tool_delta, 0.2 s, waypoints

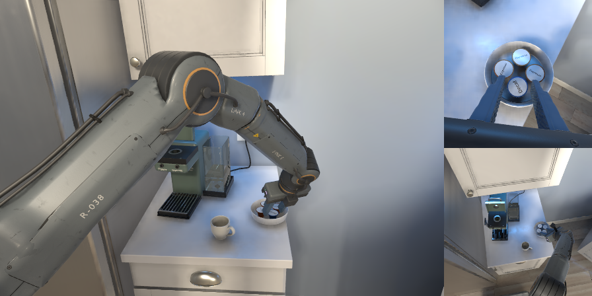R 143 558 826, -16 83 53, 96 1 28, 45. Camera 602, -2 37 93, 100 5 0

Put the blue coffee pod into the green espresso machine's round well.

R498500506500500500500
